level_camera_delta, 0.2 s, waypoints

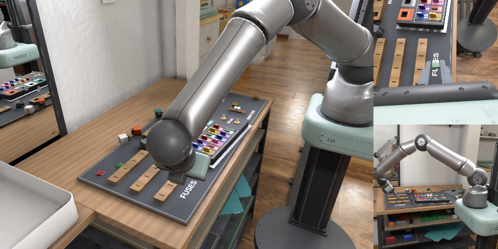R 7 439 539, 16 78 60, 94 6 -34, 17. Base. Camera 521, 0 49 87, 100 0 0

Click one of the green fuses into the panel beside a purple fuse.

R518481538483502508483 B500500500
